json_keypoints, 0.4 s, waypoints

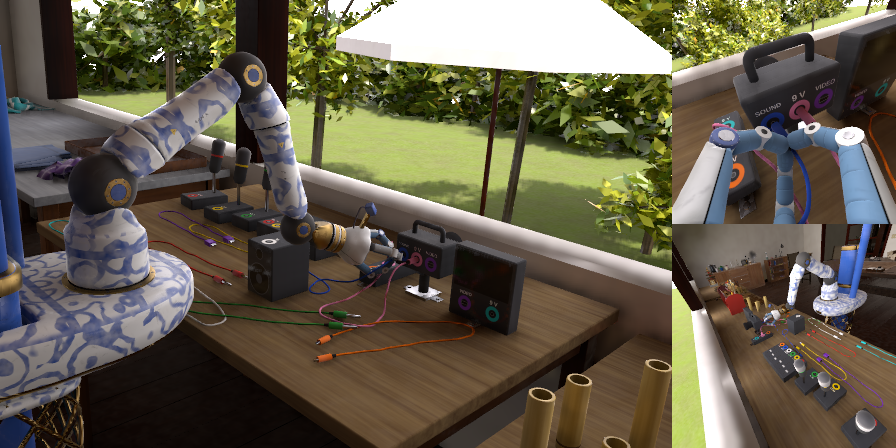R 655 -165 855, 86 -37 -35, -51 -62 -59, 3, tips 0 -4 127, 9 7 130, -10 7 130. Base. Camera -427 -1058 1376, 67 68 -31, 72 -69 5
{"arm": {"points": [551.7, -120.4, 896.8, 660.7, -157.8, 861.3, 649.0, -172.1, 847.8], "thumb": [0.0, -3.7, 126.7], "index": [9.4, 7.4, 130.1], "middle": [-10.2, 7.4, 129.9]}, "base": [0.0, 0.0, 0.000]}

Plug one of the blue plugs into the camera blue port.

{"arm": {"points": [560.3, -121.6, 895.6, 669.3, -158.9, 860.6, 659.3, -171.5, 848.7], "thumb": [0.0, -6.4, 130.6], "index": [1.8, 1.0, 129.1], "middle": [-2.6, 2.0, 128.9]}, "base": [0.9, 0.0, 0.001]}
